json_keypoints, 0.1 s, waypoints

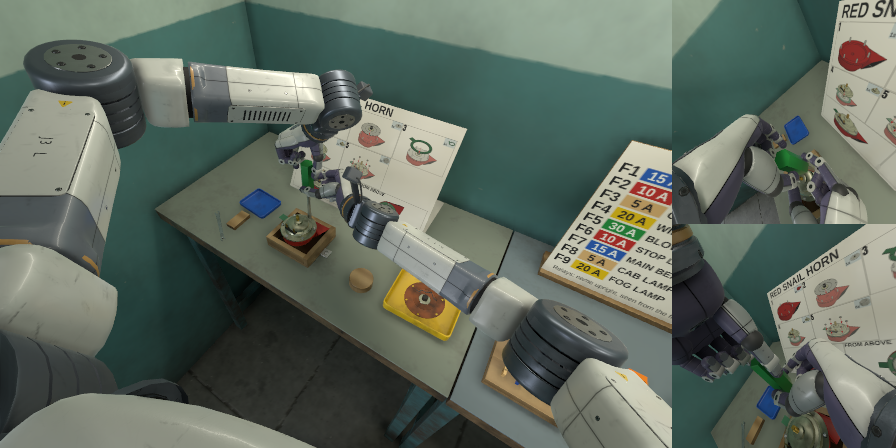R 605 316 164, -3 95 -31, 100 3 0, 11, tips 15 29 124, 15 65 125, 6 45 63, -10 43 56, -22 42 50. L 607 323 207, 1 0 -100, -25 -97 0, 25, tips 15 -19 124, 15 -74 126, 6 -44 74, -10 -40 66, -22 -39 60. Base. Head 24 48. Camera 122 32 645, 61 27 -74, 41 -91 0
{"right": {"points": [608.7, 202.4, 201.1, 589.6, 316.0, 164.1, 620.7, 316.9, 164.0], "thumb": [14.6, 28.9, 123.8], "index": [14.9, 64.9, 125.4], "middle": [6.4, 45.2, 62.7], "ring": [-10.0, 43.0, 55.9], "little": [-22.0, 42.1, 50.5]}, "left": {"points": [605.5, 323.1, 326.8, 600.9, 301.7, 206.8, 612.2, 344.9, 206.9], "thumb": [14.8, -19.3, 124.3], "index": [15.0, -74.4, 125.5], "middle": [6.1, -43.5, 74.1], "ring": [-10.0, -40.2, 66.2], "little": [-21.7, -38.9, 59.5]}, "base": [0.0, 0.0, 0.000], "head": [0.420, 0.838]}

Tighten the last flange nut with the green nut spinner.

{"right": {"points": [608.7, 202.5, 201.0, 595.1, 316.3, 163.9, 615.1, 316.9, 163.9], "thumb": [16.0, 40.3, 120.5], "index": [17.2, 53.9, 121.8], "middle": [6.4, 45.3, 62.7], "ring": [-10.3, 42.4, 56.2], "little": [-21.2, 40.9, 51.7]}, "left": {"points": [605.6, 322.8, 326.2, 614.9, 302.1, 206.2, 595.8, 343.3, 206.2], "thumb": [14.9, -18.7, 124.4], "index": [14.9, -74.6, 125.5], "middle": [6.1, -43.9, 73.7], "little": [-21.3, -39.0, 59.0]}, "head": [0.418, 0.837]}
